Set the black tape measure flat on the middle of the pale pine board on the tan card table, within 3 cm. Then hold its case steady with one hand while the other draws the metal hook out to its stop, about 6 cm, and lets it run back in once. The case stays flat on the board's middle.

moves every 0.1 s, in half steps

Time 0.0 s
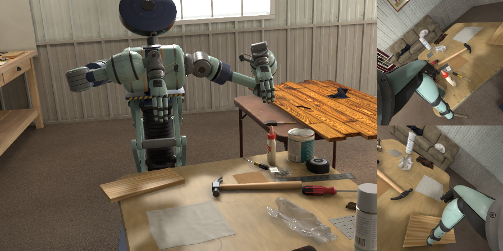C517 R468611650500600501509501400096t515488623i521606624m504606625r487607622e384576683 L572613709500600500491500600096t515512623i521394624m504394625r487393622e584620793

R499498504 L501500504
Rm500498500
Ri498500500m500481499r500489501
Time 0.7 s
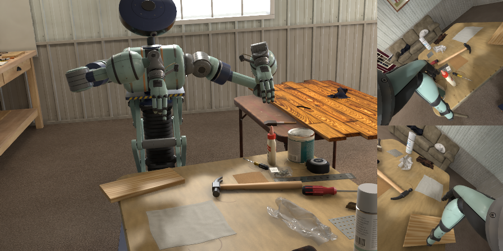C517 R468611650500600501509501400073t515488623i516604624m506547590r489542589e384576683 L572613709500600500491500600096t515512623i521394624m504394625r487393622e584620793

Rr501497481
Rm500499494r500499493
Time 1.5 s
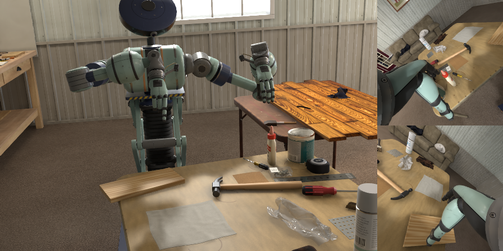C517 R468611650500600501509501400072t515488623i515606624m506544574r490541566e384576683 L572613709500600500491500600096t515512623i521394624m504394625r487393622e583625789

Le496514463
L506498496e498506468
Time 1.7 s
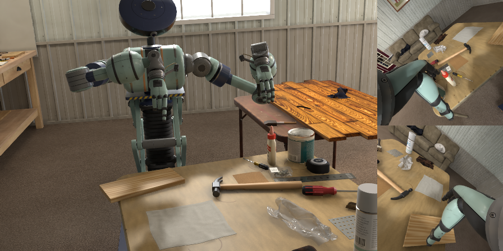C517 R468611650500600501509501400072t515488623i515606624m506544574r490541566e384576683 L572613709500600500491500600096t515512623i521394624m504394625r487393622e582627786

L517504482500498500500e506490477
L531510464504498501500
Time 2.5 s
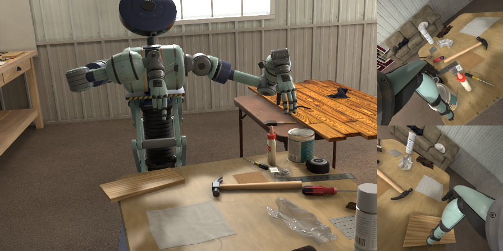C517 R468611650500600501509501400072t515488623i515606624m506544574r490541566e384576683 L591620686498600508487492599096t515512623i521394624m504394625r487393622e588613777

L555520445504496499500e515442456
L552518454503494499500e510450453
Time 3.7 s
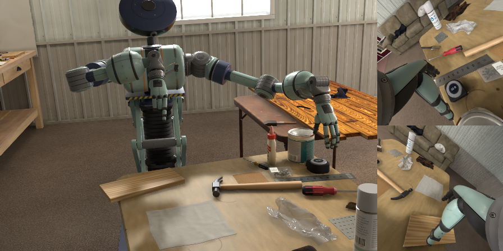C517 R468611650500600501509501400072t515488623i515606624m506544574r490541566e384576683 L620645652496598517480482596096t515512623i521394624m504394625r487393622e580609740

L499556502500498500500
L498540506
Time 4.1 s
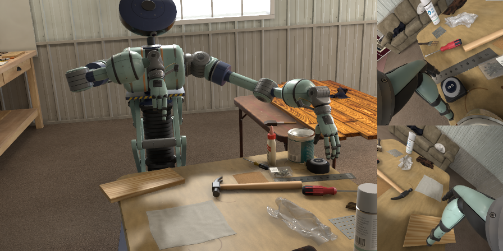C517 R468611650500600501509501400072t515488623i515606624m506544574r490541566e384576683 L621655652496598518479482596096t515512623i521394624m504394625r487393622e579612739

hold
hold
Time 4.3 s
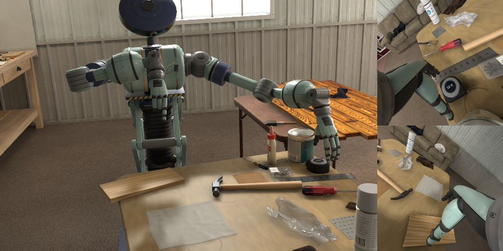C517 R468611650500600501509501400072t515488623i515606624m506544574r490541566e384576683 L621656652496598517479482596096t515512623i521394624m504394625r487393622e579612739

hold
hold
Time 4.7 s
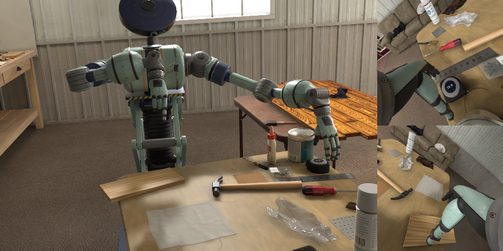C517 R468611650500600501509501400072t515488623i515606624m506544574r490541566e384576683 L621656652496598517479482596096t515512623i521394624m504394625r487393622e579612739

hold
L497498508
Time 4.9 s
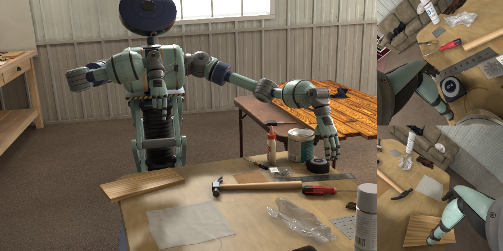C517 R468611650500600501509501400072t515488623i515606624m506544574r490541566e384576683 L621655652496598517479482596096t515512623i521394624m504394625r487393622e579612740

hold
hold
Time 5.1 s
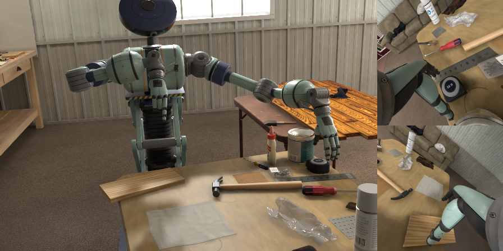C517 R468611650500600501509501400072t515488623i515606624m506544574r490541566e384576683 L621655652496598517479482596096t515512623i521394624m504394625r487393622e579613740

L493520502t500498501i500502501m500502500r500503500
L490542499t500495501i500505501m500506500r500506500
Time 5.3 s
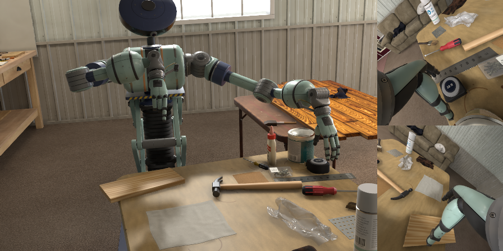C517 R468611650500600501509501400072t515488623i515606624m506544574r490541566e384576683 L620657652496598517479482596096t515512623i521395624m504394625r487394622e579613740

L489556501t500492501i500509501m500509500r500509500
L493552502498500499500t500490500i500510500m500510500r500509500
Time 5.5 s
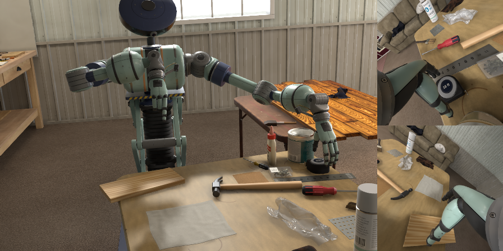C517 R468611650500600501509501400072t515488623i515606624m506544574r490541566e384576683 L619663651496598517479482596091t515507624i521401626m504400625r488400622e578615739

L494542504t500490500i500510500m500510500r500510500
L496526505t500490500i500509500m500511500r500510500
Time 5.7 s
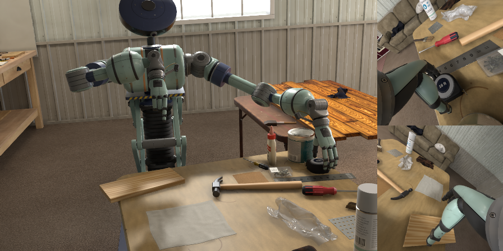C517 R468611650500600501509501400072t515488623i515606624m506544574r490541566e384576683 L619667651496599517480483596078t515500624i521407625m504406625r488406622e577617739

L498512506t500494500i500499500m500505500r500505500
Lt500494500m500499500r500505500
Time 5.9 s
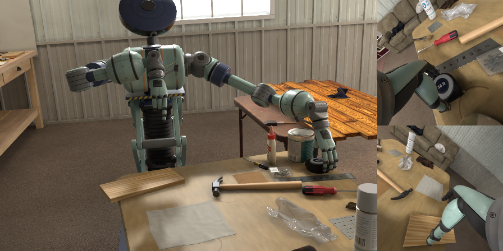C517 R468611650500600501509501400072t515488623i515606624m506544574r490541566e384576683 L619669651496599517480483596071t515496624i521410625m504411625r488411622e576617739

Lt500486500i500508500m500503500r500504500
Lt501473498i500518500m500508499
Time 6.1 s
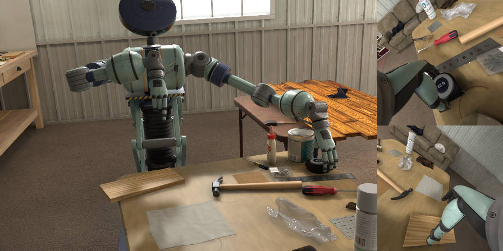C517 R468611650500600501509501400072t515488623i515606624m506544574r490541566e384576683 L619669651497599517480483596070t515494624i521409625m504409625r488414622e576617739

R499500502t500502500i500499500 L498498506t502464494i499523498m500514498
R496504501499500497500t500505501i500495501 L497482501t502464494i499522499
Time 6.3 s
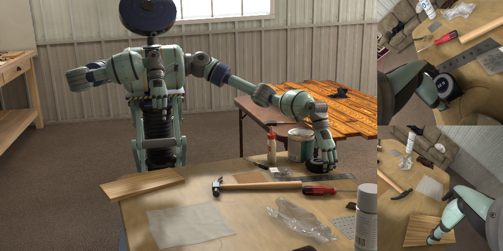C517 R468611650500600501509501400071t515488623i515605624m506544574r490541566e384576683 L619669651497599517480483596067t515493624i521410625m504410625r488415622e576618739

R491508501499502496500t500508501i500493501 L496460494t502463493i499523498m500514498r500502500
R485510501500502494500t500509501i500491501 L488432485500498500500
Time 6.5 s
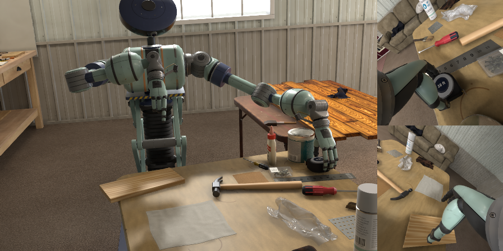C517 R467612650501600500508500400064t515493624i515600625m506544574r490541566e383577683 L619666650496598517480483596067t515492624i521410625m504410625r488416622e576616738

R481512500499502491500t500510500i500490500 L477414480500496500500
R477518499499504489500t500510500i500490500 L450418474498492499500t502465494m501514499
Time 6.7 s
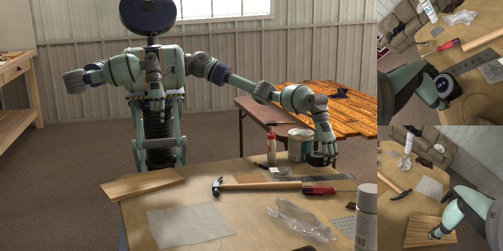C517 R465614649504600500508500400054t515500624i515594625m506544574r490541566e380579683 L618658647496598517478482596066t515492624i521410625m504410625r488417622e576613736

R475522500499504489500t500510500i500490500 L422436473498488499500t502467495i500522499
R472524497500504487500t500511500i500490500 L404466478500486500500t502470495i500520499m501513499
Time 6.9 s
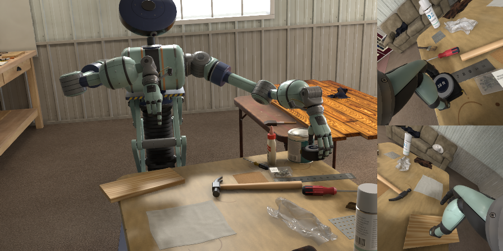C517 R463616649508600500506500400044t515506624i515587625m506544574r490541566e376581684 L610651644496599516475483595067t515492625i521410625m504410625r488417622e576614736

R468526495498504487500t500511500i500490500 L395484481499486502500t502472496i500519499
R465528497499504485500t500511500i500489500 L389496483499486502500i499519499e475522479
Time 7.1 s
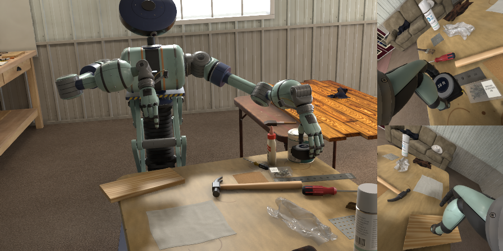C517 R460619648513599500505499400034t515513624i515580625m506544574r490541566e371584685 L600650642495599516470483594067t515492624i521410625m504410625r488417622e575616736

R463530496499506485500t500510500i500489500 L387498485499486502500
R463530496499506483500t500509500i500489500 L389496490499486502500
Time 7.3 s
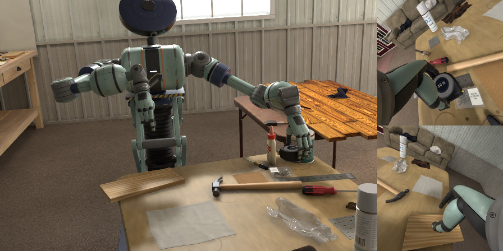C517 R457622647518598499503499400024t515519624i515573625m506543574r490541566e366588686 L588650640495599516465483592067t515492624i521410625m504410625r488417622e574619736

R463532496499504483500t500508500i500496500 L389496490499486502500
R463532496499504485500t500503500i500496500 L389498492500486500500
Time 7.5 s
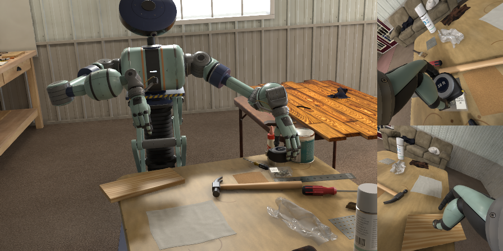C517 R453626646524597499501498400016t515525624i516568625m506543574r490541566e360591689 L577650638493599515460483590067t515492624i521410625m504410625r488417622e571621734

R461532495499506485500i499500500 L388498493500488500500
R463532496499506483500t501509498i501489498m500500499r500500499 L389498498499488502500
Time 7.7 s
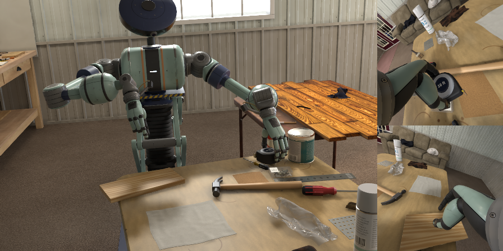C517 R450629646529596498499498400015t515526624i515568625m506543574r490541566e355595691 L565650637493599515456483588067t516492624i521410625m504410625r488417622e568624731

R463532496498506482500t500501500i500499500m500500501r500499500 L390498500499486502500
R463532496497504484500t500506499i500495499m500501500 L389498502500486500500t501471496
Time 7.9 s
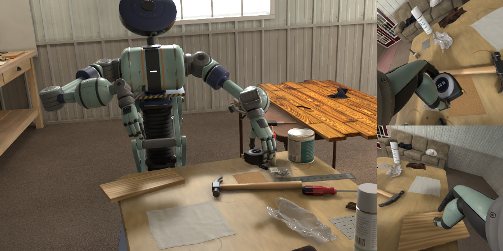C517 R446633645535593497497498400008t516530624i516562624m506543574r490540566e350598695 L554650636492599515452483586067t516492624i521410625m504410625r488417622e564627729

R463532496499504485500t499497501i499504501m500500501 L389498504500488500500
R463532496499506483500 L388498506501488503500
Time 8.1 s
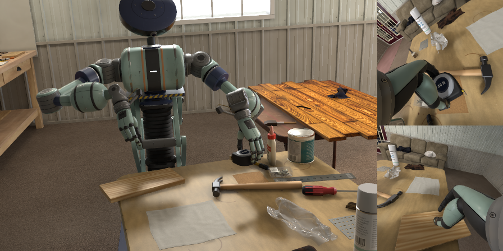C517 R443636644540591496495498400008t515530624i516563625m506544574r490540566e345601698 L542650636492599514448484584067t515492624i521410625m504410625r488417622e559629725

R463530496499506483500r500501500 L388498506501488503500e437510455
R465532497499504485500 L389496504500486500500e433506454
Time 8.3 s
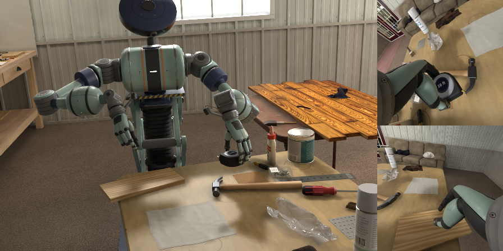C517 R439639643546589495493498400012t515528624i515566625m506543575r490540566e341603702 L530650637490598514444483581067t515492624i521410625m504410625r488417622e553631722

R465532497499504485500 L389496504500486500500t501470495i500520499
R465532497499506485500 L388498506500488500500
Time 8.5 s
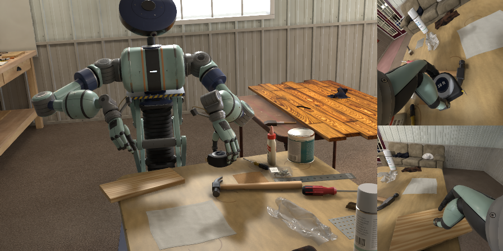C517 R436643642551586494491498400012t515527625i515566625m506543575r490541566e337606706 L519650637490599514440483578067t515492624i521410625m504410625r488417622e546632718

R468528495499506485500 L390498507500488500500
R470526496498504487500 L391496505499488502500
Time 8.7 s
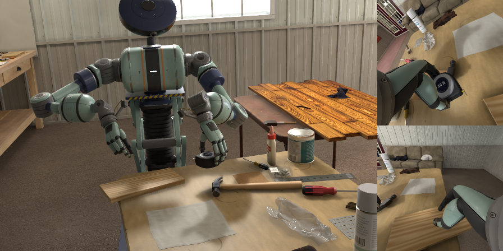C517 R432646642555583492489498401012t515527625i515566625m506543575r490541566e334608709 L507650637489599513436483575067t515492624i522410625m504410625r488417622e539633714

R472524497498504487500 L391496505499486502500e418492461
R473520497498504487500 L390498507500486500500e429476461
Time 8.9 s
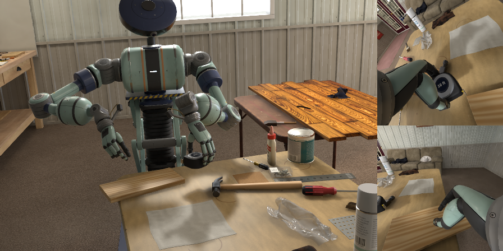C517 R430648641559580491487498401012t515527625i515566625m506543575r490541566e331609712 L496650637488598513433483572067t515492624i522410625m504410625r488417622e531633711

R475520500499504489500 L390498507500488500500e438460458
R475518498499502491500 L388498506500488500500t502471496i499519499e439450456
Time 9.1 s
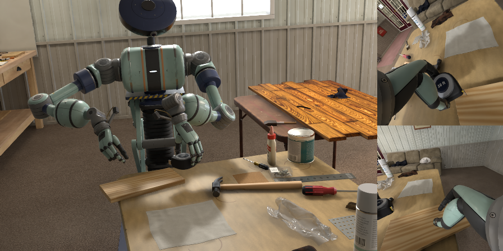C517 R427650640562578490486499401012t515527625i515566625m506543575r490541566e329610715 L484651637488599512429483569067t515492624i522410625m504410625r488417622e525629707

R477516499499502491500 L391498505499486502500e436446457
R479514499499502491500 L391498505499486502500e429442461
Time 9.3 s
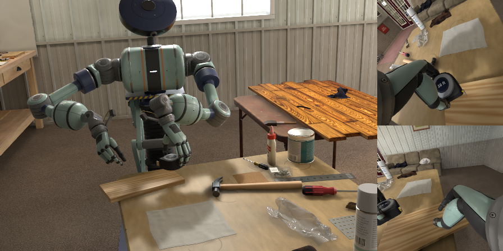C517 R425652640564576490485499401012t515527625i515566625m506543575r490541566e328610717 L473651637487599511426483565067t515492624i521410625m504410625r488417622e519624703

R483510501501504492500 L392500506499488502500e423440465
R485510501500504494500 L405510506500488500500e424448474
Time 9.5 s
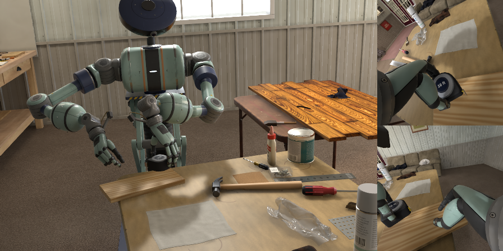C517 R423654639567574489484500401012t515527625i515566625m506543575r490541566e327611719 L461651637487599511423483562067t515492624i521410625m504410625r488417622e512619699

R487508500499502496500 L420524504500490500500e429462484
R489508501499500496500 L442532503499494502500e444474491
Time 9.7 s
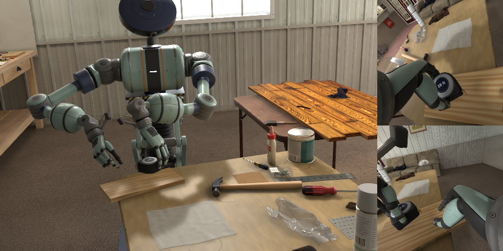C517 R422655639568573488483500401012t515527625i515566625m506543575r490541566e326611720 L453654637487599510421483559067t515492624i521410625m504410625r488417622e505615697

R491506501499500496500 L459534503499496502500e457482496
R493504502 L476528502e468490500
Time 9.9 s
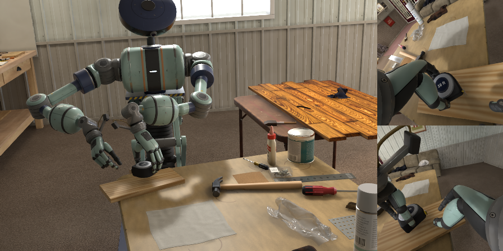C517 R421655639569571488483500401012t515527625i515566625m506543575r490541566e326611721 L448658637486599510420483557067t515492624i521410625m504410625r488417622e502613697

R495502502501502498500 L484520503e475492500
hold
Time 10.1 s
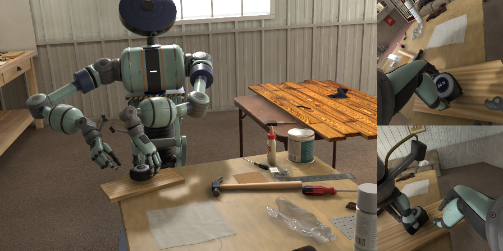C517 R420656639569571488483500401012t515527625i515566625m506543575r490541566e325611721 L446661637486599510420483557067t515492624i521410625m504410625r488417622e500612697

hold
hold
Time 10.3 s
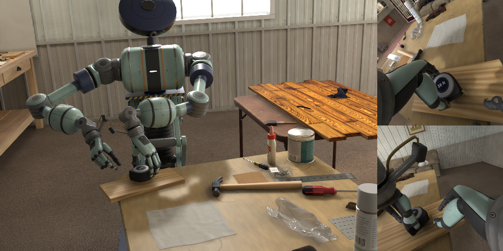C517 R420656639570571488483500402012t515527625i515566625m506543575r490541566e325612721 L446661637486599510420483557067t515492624i521410625m504410625r488417622e500612697

L501498504500498500500
L501498504
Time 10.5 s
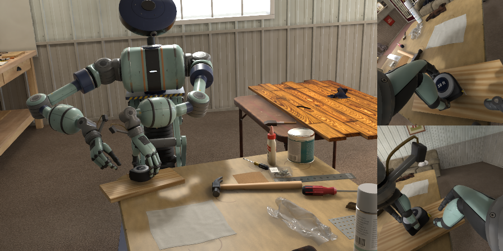C517 R420656639569571488482500402012t515527625i515566625m506543575r490541566e325612721 L446661637486599510419483557067t515492624i521410625m504410625r488417622e500612697

R501498504
R500498506
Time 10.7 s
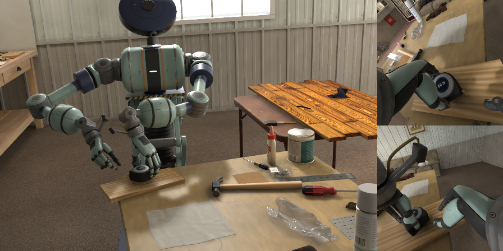C517 R420656639570571488483500402012t515527625i515566625m506543575r490541566e325612721 L446661637486599510419483556067t515492624i521410625m504410625r488417622e499612697

hold
hold
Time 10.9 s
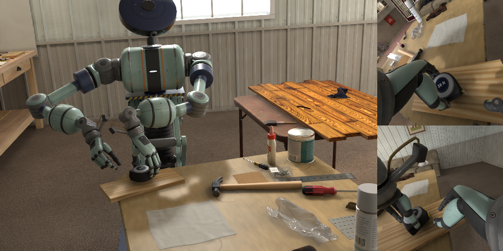C517 R420656639569571488482500402012t515527625i515566625m506543575r490541566e325611722 L446661637486599510419483556067t515492624i521410625m504410625r488417622e499612697

R501498504
hold
R506504502 L501500503
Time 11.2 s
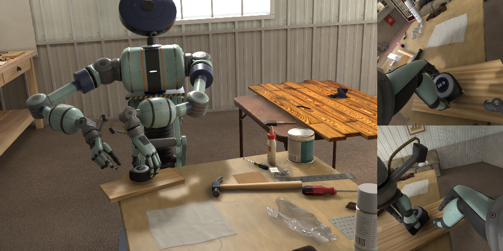C517 R420656639570571488482500402012t515527625i515566625m506543575r490541566e325611722 L446661637486599510419483556067t515492624i521410625m504410625r488417622e499612697

R514516496498500499500 L501506503e490496499
R522528493 L501510504e492494499
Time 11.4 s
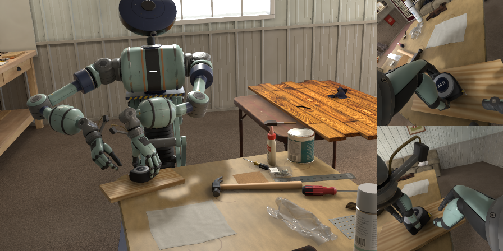C517 R421657639570571488483500402012t515527625i515566625m506543575r490541566e326613721 L446662637486599510419483556067t515492624i521410625m504410625r488417622e499612697

R527532490 L501510504e492494499
R526530492500502500500 L501508504e490490499
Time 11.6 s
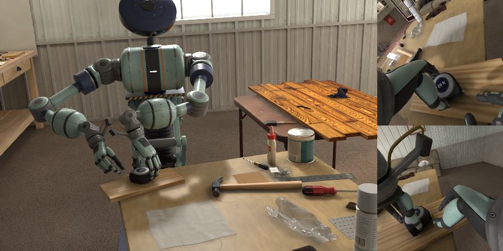C517 R424660637570571487483500402012t515527625i515566625m506543575r490541566e329616719 L446663637486599510419483557067t515492624i521410625m504410625r488417622e500612697

R523528495 L501506504e490490499
R516520495 L501502503e490492499
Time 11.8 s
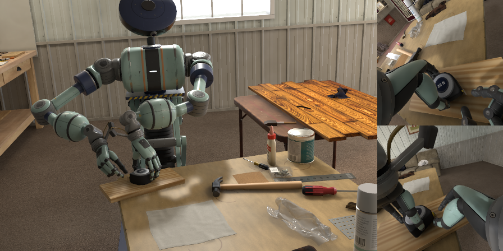C517 R426664636570571487482500402012t515527625i515566625m506543575r490541566e331618718 L446664637486599510419483556067t515492624i521410625m504410625r488417622e500611696

R512514496
R509510499
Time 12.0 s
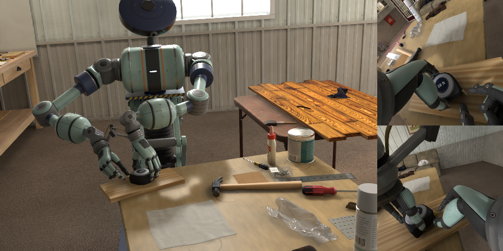C517 R428665636570571487482500402012t515527625i515566625m506543575r490541566e332620717 L446664637486599510419483557067t515492624i521410625m504410625r488417622e500610696

hold
hold
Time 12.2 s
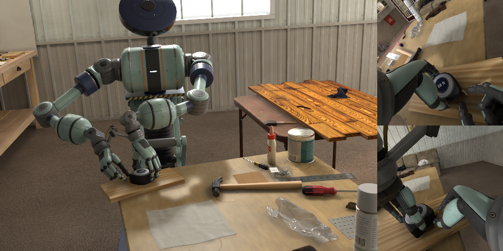C517 R428666635570571487482500402012t515527625i515566625m506543575r490541566e333620717 L446664637486599510419483557067t515493624i521410625m504410625r488417622e500610696

hold
R508502496500502500500t500505500i500497500
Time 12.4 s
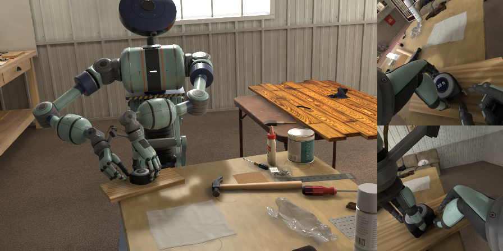C517 R428666635570571487482500402012t515528625i515566625m506543575r490541566e333620717 L446664637486599510419483557067t515493624i521410625m504410625r488417622e500610696

R514506490t500506500i500495500
R516508491t500506500i500495500
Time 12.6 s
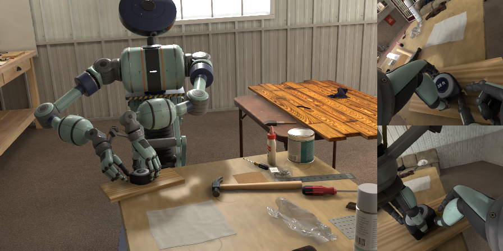C517 R430667634570571487481500402006t515532625i515562626m506543575r490541566e334621716 L446664637486599510419483557067t515493624i521410625m504410625r488417622e500610696

R509504492t500505500i500495500
R505502498t500505500i500495500
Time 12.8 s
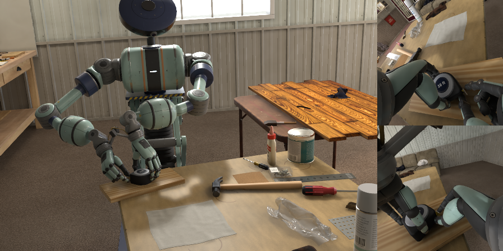C517 R430667633570571487481500402004t514533625i516560626m506543575r490541566e336622715 L446664637486599509419483556067t516492624i521410625m504410625r488417622e500610696

R504500501t501506500i501494500
Rt502507499i501494500
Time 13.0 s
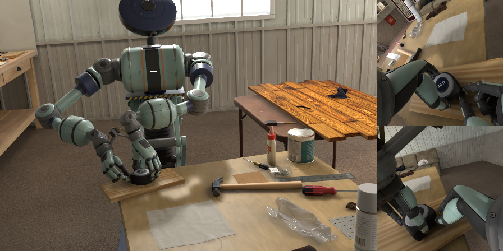C517 R431667633569571487481500402000t513535625i516557626m506543575r490541566e336622715 L446664637486599509419483556067t517492624i521410625m504410625r488417622e500610696

Rt502508499i501494500
Rt502506499i501496499
